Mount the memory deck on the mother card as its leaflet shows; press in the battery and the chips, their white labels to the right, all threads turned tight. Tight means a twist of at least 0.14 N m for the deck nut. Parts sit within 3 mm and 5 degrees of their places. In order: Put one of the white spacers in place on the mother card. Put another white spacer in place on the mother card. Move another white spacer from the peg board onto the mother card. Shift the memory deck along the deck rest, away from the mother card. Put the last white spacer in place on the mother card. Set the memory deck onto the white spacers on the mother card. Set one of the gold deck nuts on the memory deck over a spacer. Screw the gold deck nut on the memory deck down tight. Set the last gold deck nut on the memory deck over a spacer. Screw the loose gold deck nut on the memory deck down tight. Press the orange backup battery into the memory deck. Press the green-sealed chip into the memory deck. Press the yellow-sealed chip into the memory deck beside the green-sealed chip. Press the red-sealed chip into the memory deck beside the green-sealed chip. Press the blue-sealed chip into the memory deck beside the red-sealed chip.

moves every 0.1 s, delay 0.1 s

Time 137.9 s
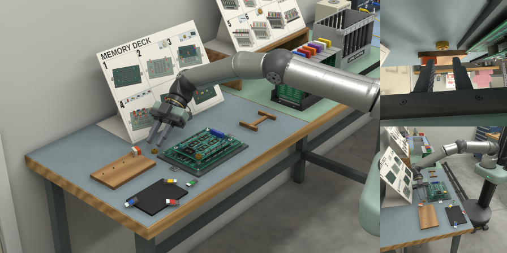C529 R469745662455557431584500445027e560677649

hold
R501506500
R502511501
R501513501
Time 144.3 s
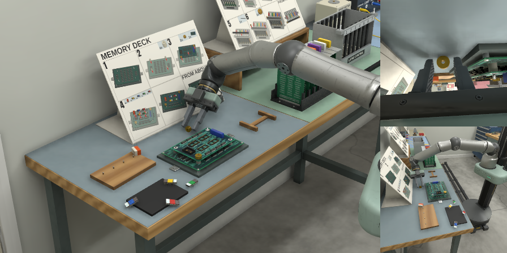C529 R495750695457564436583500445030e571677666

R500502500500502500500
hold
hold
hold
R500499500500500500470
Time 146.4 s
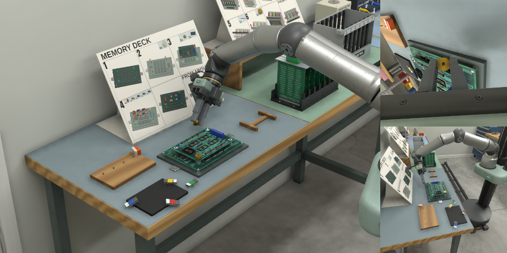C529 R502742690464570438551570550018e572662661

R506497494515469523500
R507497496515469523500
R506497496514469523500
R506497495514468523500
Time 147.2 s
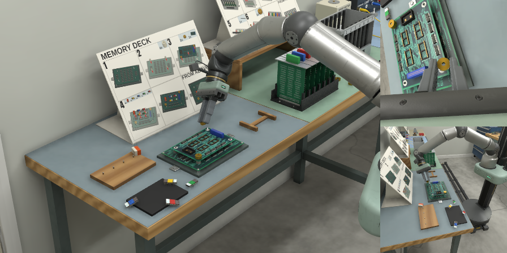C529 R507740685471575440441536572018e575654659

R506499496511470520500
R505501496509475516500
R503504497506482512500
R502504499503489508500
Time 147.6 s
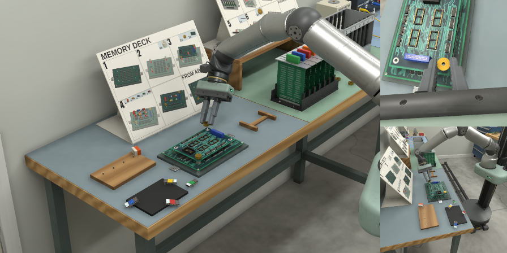C529 R510740683475576441411506545018e577651659

R501502499
R500500500501499501500
R500500500
hold
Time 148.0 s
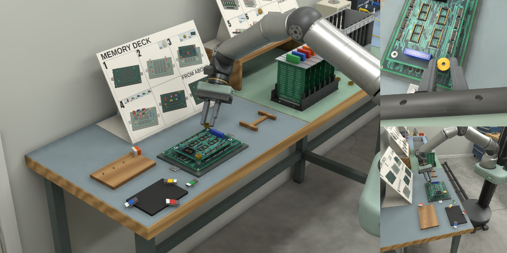C529 R510741683475577441408500538018e577651659

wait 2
R501500501
R501500502
hold
R500501500
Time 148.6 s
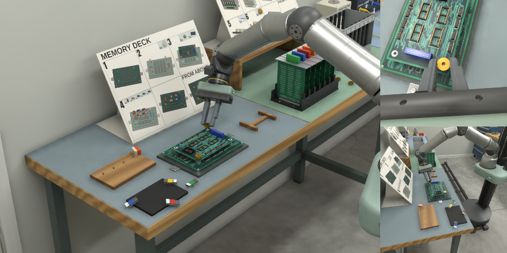C529 R510741683475577441408500538018e577650660

R500504500
R500506500
R500505500
hold
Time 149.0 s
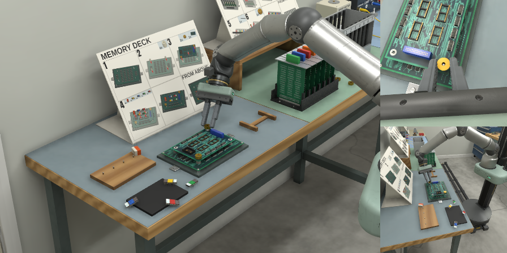C529 R510742683475577441408500538018e577651660

hold
R500500500500500500510
R500500500500500500506
hold
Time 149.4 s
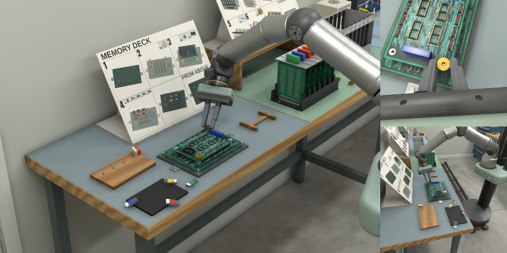C529 R510743683475577441408500538028e577652660

hold
R500499500501499500500
R500493500504496502500
R500488500508491505500
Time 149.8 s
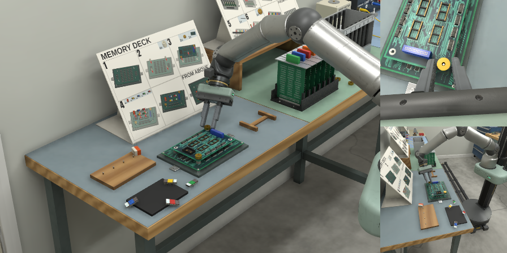C529 R510743683476577441407500538024e577651660

R500491500514484507500
R500497500519477508500e497485480
R499499499521472508500
R500499499522470507500
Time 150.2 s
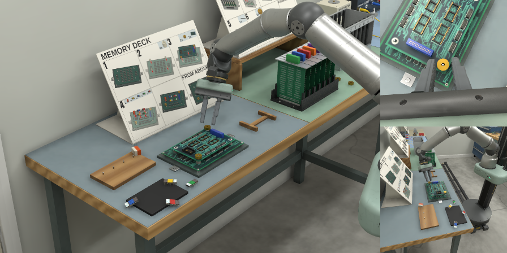C529 R510739683480586452402485514024e577645654

R500500501522468506500
R500500500521467504500e500487483
R500502500519469501500e504488491
R500502500517471500500e506491498
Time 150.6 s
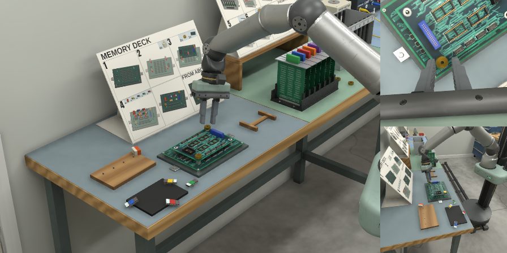C529 R510739683490596475410481461024e576639646

R500503501515472498500e506494502
R500505500513476497500e504498504
R500510501508485498500e502502506
R500512501504493499500e500505507
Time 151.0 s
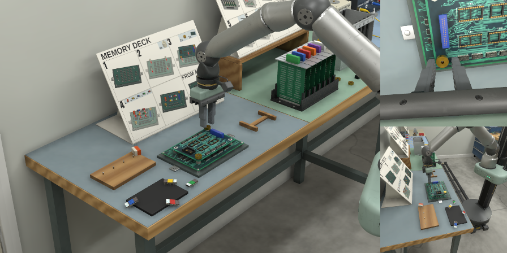C529 R510741683499600496434497425024e578636646

R500508500
hold
hold
R500500500500525500476e501500501
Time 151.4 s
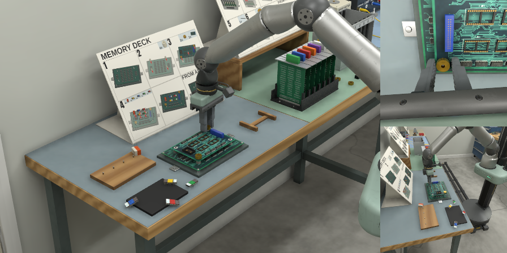C529 R510744683500600500439500421024e578638648

R500500500500550500500
R500500499500558500500
R499500499500558500500
R499500499500558500500
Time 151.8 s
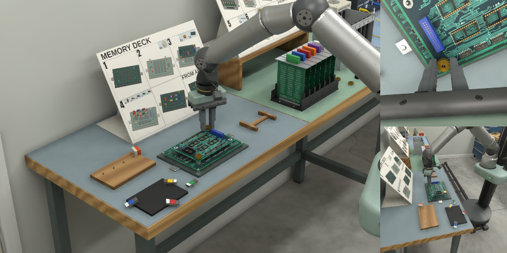C529 R510744684500600500405500468018e577638645

R499500499500558500500
R499500499500558500500e490502482
R499500499500558500500
R499500499500558500500
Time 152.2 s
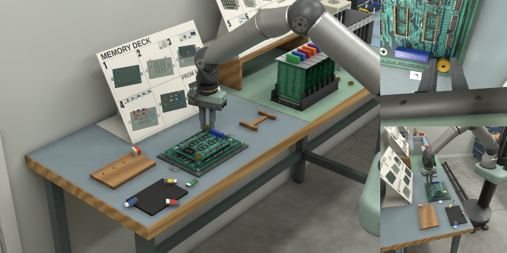C529 R511744684500600500415500553018e573638639

R499500499500558500500
R499500499500559500500
R498500499500559500500e490507482
R498500500500558500500
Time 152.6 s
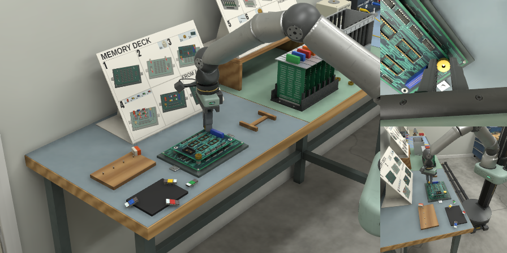C529 R511744683500600500488500599018e570640632

R498500500500558500500
R498500500500558500500
R499500500500558501500e491509483
R499500500501558500500
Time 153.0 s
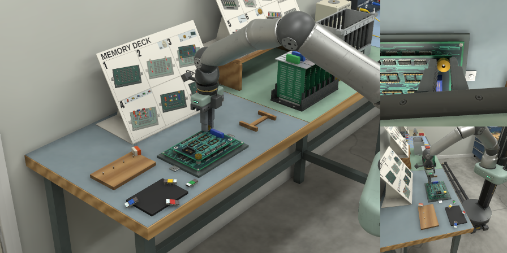C529 R511744683500600499569500572018e566643626

R499500500501558500500
R499500500500558500500
R499500500500559500500
R499500500500559500500
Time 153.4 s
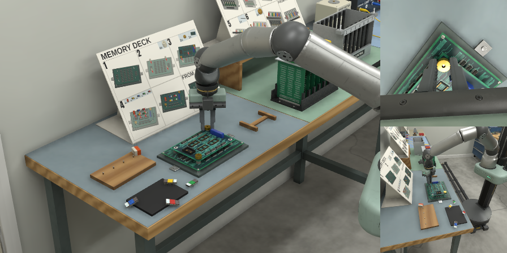C529 R510744683500600500600500492018e562647620

R499500500500558500500e492513486
R499500500500558500500
R499500500500558500500
R500500500500558500500
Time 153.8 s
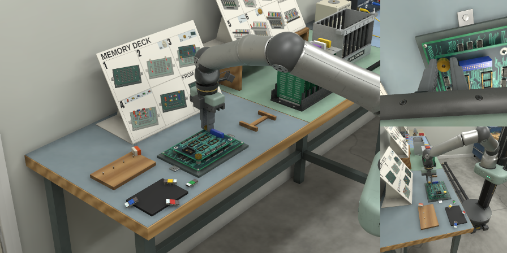C529 R510744683500600499557500418018e559653614

R500500500500558500500e494514490
R500500500500559500500
R500500500500555500500e493517490
R500500500500534500500
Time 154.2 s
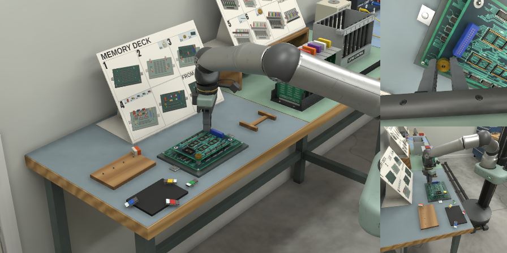C529 R510744683499600500472500404018e556658610

hold
hold
hold
R500500500500500500510
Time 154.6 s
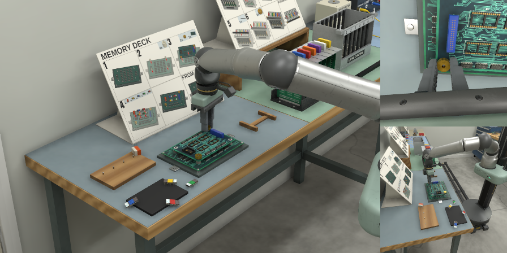C529 R510744683499600500445500417018e555661609

R500500499500500500506
hold
R500500500
R500496501500488499500
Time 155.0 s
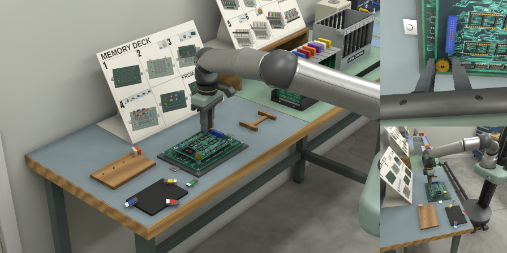C529 R510744683499600500445500417024e555661608

R500488501500465499500e504490503
R500487500500450500500e506485505
R500493500500446500500e506485506
R500498500500446500500e505487508
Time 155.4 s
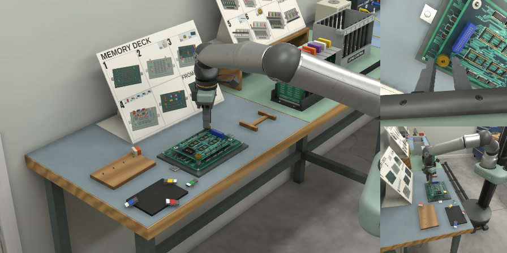C529 R510740683500600500497500400024e556657610

R500500500500446500500
R500500500500446500500
R500500500500446500500e506490509
R500500500500446500500
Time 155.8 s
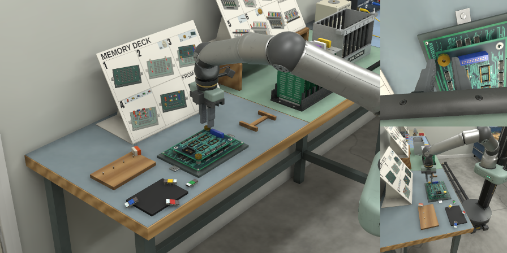C529 R510740683500600500571500430024e559651613

R501500500500446500500
R500499500500446500500e506490510
R500500500500446500500
R500501500500446500500
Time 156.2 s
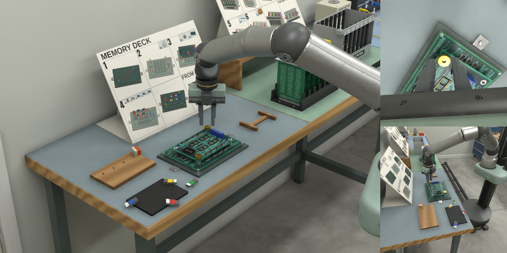C529 R510740683500600500600500505024e562647618

R500500501500446500500
R500500500500447500500e506493511
R500499499500446500500
R501500500500446499500
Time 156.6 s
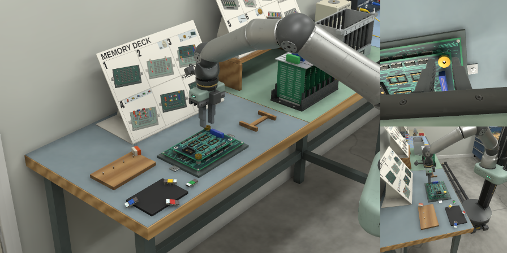C529 R510740683500600500565500576024e565643623

R500500501500447500500
R499500500500446500500
R500500499500446500500e507494511
R500500500500446500500
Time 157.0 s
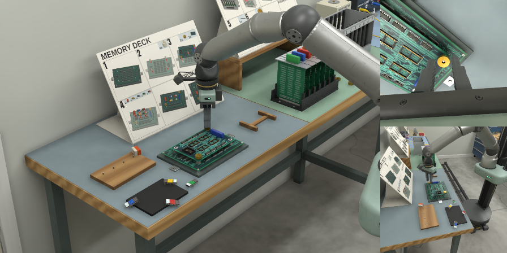C529 R510740683500600500488500599024e569639629

R500500500500446500500
R500500500500446500500
R500500500500446500500
R500500500500446500500e507497512
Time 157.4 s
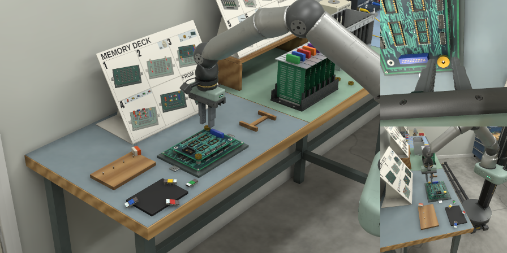C529 R510740683500600500419500558024e572637635

R500500500500446501500
R500500499500446500500
R501500501500447500500
R500504500500446500500e506501514
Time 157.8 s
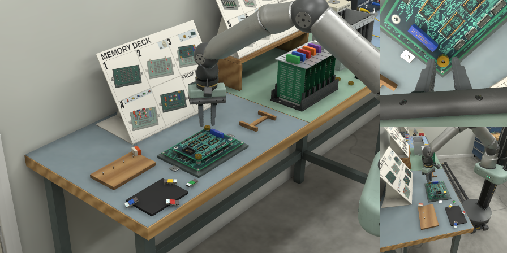C529 R510740683500600500402500480024e576636641

R500511500500444500500e505505517
R500513499500456500500e506507520
R500507501500479500500
hold
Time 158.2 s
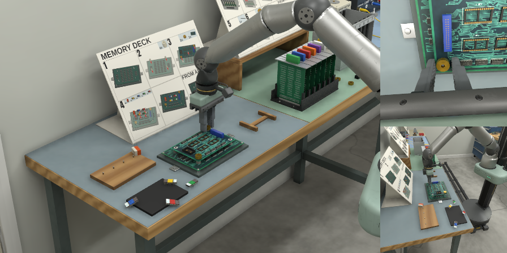C529 R510744683500600500438500421024e579638649

hold
hold
R500500500500525500476
R500500500500550500500
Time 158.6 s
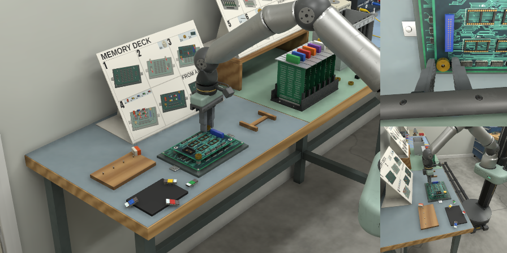C529 R510744683500600500435500424024e579638649

R500500499500558500500
R500500499500558500500
R499500499500558501500
R499500499500558500500e490501482
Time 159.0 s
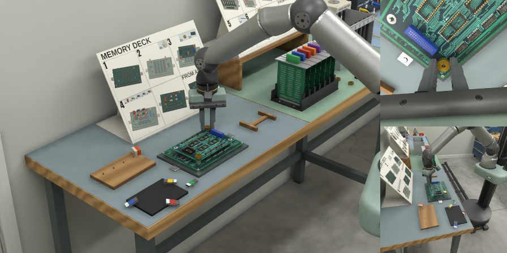C529 R510744684500600500400500501018e576638644

R499500499500558500500
R499499499500558500500
R499499499500558500500
R499499499500558500500e491505482
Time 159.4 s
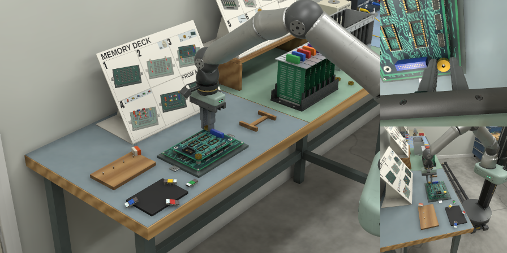C529 R511744684500600500437500578018e572639637

R498499499500558500500
R498499499500558500500
R498499500500558500500
R498499500500558500500
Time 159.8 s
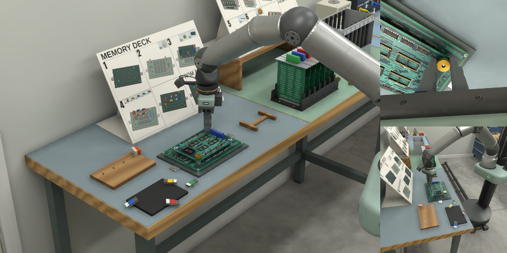C529 R511744683500600499521500598018e568641630

R498499500501558501500e491508483
R498499500501558500500
R499499500500558500500
R499499500500558500500
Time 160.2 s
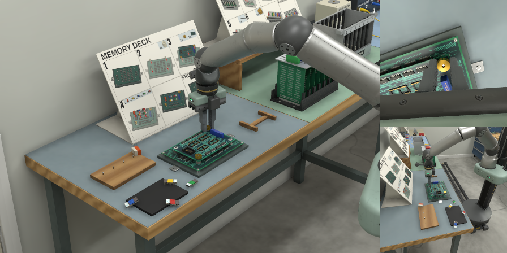C529 R511744683500600499589500546018e564644624

R499499501501558500500e491511485
R499499501501558500500
R499499501500558500500
R499499500500559500500e493513487
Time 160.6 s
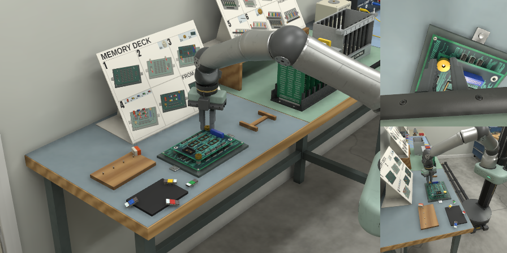C529 R510744683500600500592500460018e561649618

R499499500500558500500
R500499500500558500500
R500499500500558500500
R500499500500558500500e493514489
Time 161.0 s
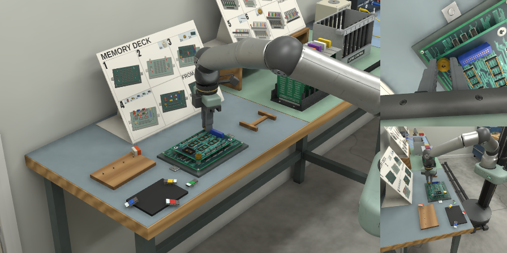C529 R510744683500600499527500404018e558654613

R500499500500559500500
R500499500500555500500
R500499500500533500500
R500499500500511500500
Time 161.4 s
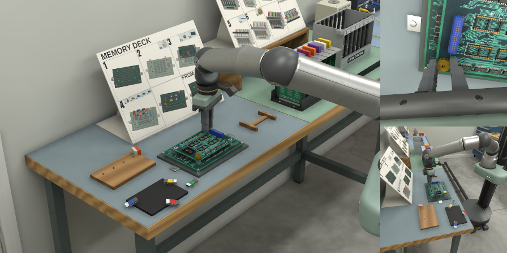C529 R510744683500600500448500415018e555659609

hold
hold
R500499499500500500510
R500499499500500499506
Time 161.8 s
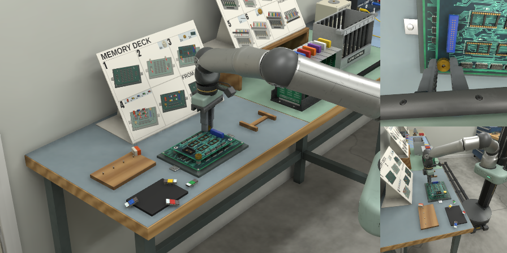C529 R510744683499600500445499417018e555660609

hold
R500501501500500500500
R500499501500496500500
R500492500500477500500
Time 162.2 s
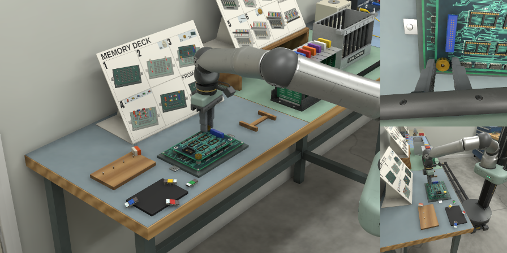C529 R510744683500600500445500416024e555660609

R500486500500456500500e506486503
R501490500500447500500e506486505
R500497500500446500500e506487507
R500500500500446500500
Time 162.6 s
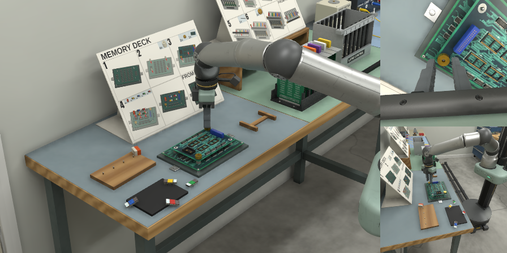C529 R510740683500600500507500400024e557655611

R500500500500446500500
R500500500500446500500
R500500500500446500500e506491509
R500500500500446500500
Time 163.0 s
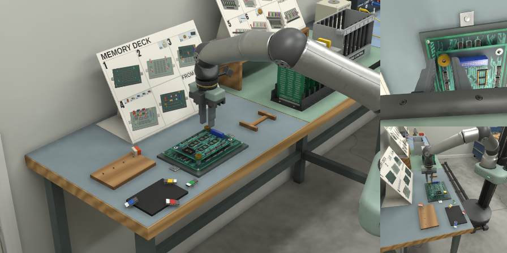C529 R510740683500600500578500437024e560649615

R500500500500446500500
R500499500500446500500
R500500500500446500500e506492510
R500500500500446500500
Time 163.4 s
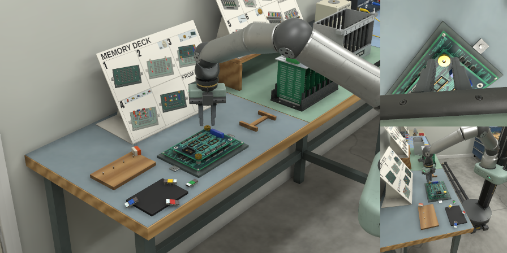C529 R510740683500600500599500515024e563645620

R500500500500447500500
R500499500500446500500
R500500500500446500500
R500500500500446500500e506494511
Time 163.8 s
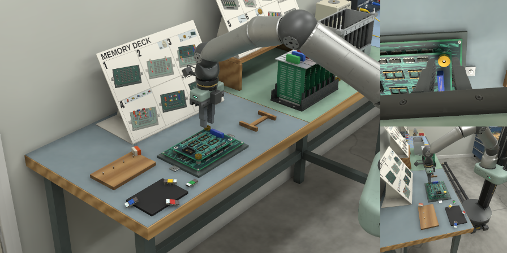C529 R510740683500600500556500583024e567641625

R500500500500446500500
R500500499500446500500
R500500500500446500500
R500500500500447500500
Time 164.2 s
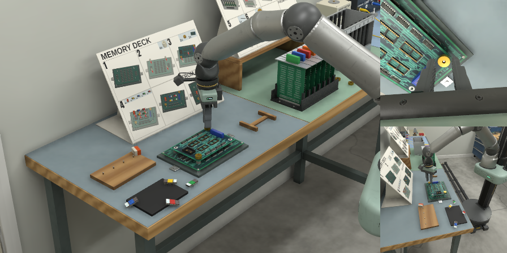C529 R510740683500600500477500597024e570638631

R500500500500447500500
R500500500500446500500e507497511
R500500500501446500500
R500500500500446500500
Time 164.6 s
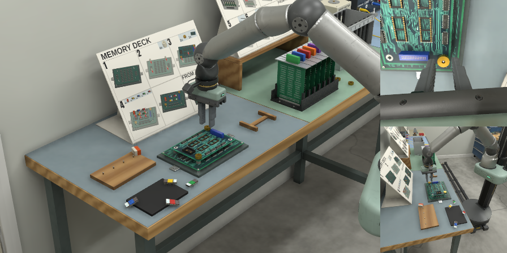C529 R510740683500600500413500550024e574637637

R500500500500446500500
R500500501500446501500
R500501500500446500500
R501507500500445500500e505503514
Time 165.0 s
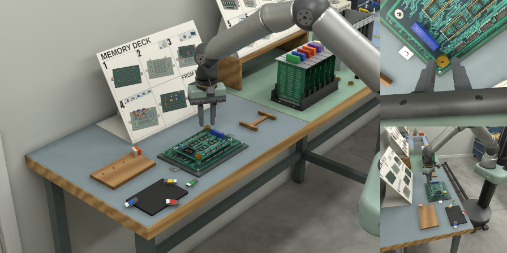C529 R510740683500600500405500470024e578636643

R500514499500448500500e506507520
R500510500500467500500e506506518
R500503501
hold
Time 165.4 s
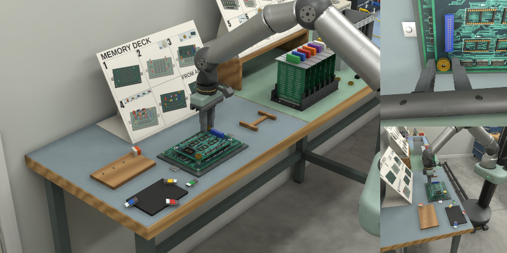C529 R510744684500600500439500421024e580638651

hold
R500500500500525500476
R500500500500549500500
R499500499500557500500
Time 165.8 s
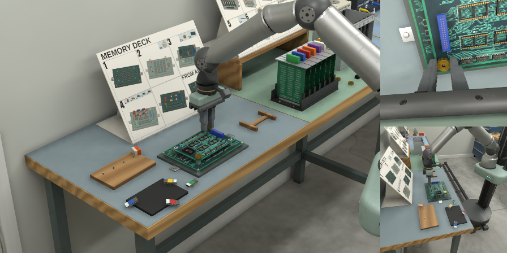C529 R510744684500600500421500439019e580638650

R499500499500559500500
R499500499500559500500e490500482
R499500499500558500500
R499500499500558500500
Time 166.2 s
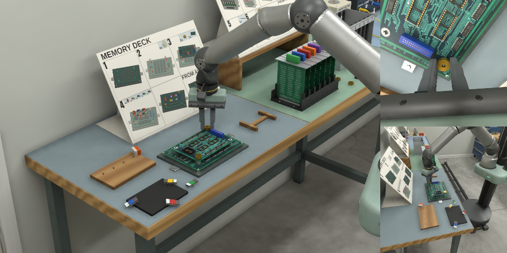C529 R510744684500600500403500523019e576638643

R499500499500558500500
R499500499500558500500e490504482
R499500499500558500500
R499500499500559500500
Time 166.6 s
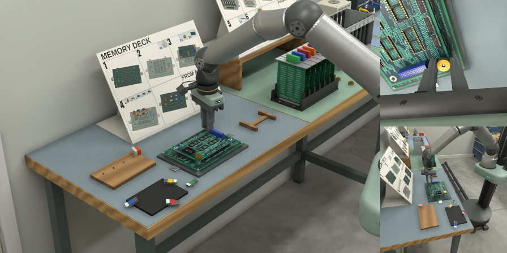C529 R511744683500600500456500590019e572639636

R499500500500559500500
R499500500500558500500
R499500500500558500500e490508483
R499500500500558500500
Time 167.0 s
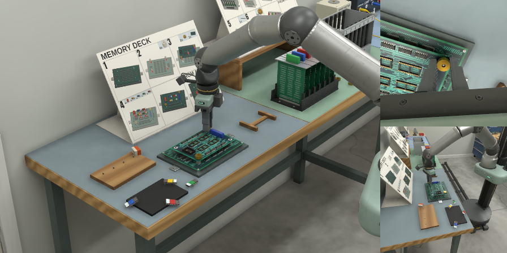C529 R511744683500600500542500591019e568641630

R499500500500558500500
R499500500500558500500
R499500500500558500500
R499500500500558500500e491512484
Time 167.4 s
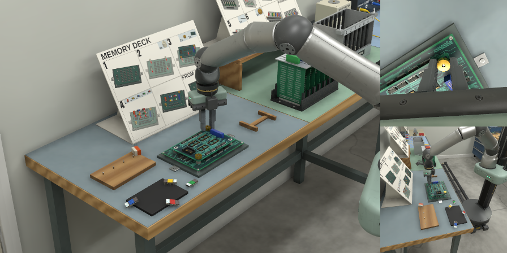C529 R510744683500600499597500525019e564644624

R499500500500559500500
R499500500500559500500
R499500500500558500500
R499500500500558500500
